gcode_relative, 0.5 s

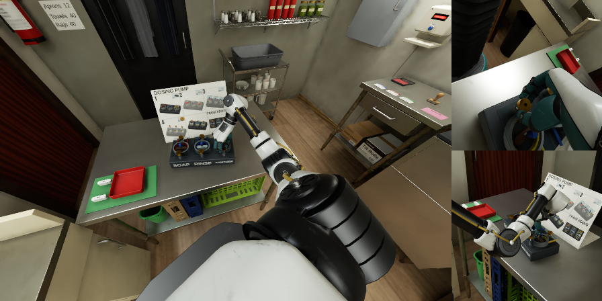R 433 -361 113, 0 0 -100, -7 100 0, 18, tips 14 30 124, 24 63 125, 6 64 124, -10 43 56, -22 42 51. Base. Head -40 50. Camera 51 -55 682, 49 -41 -77, -64 -77 0

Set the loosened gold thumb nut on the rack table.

G91 G1 X-3.2 Y2.7 Z18.6 A0.1 B0.1 C-2.2 S3.0
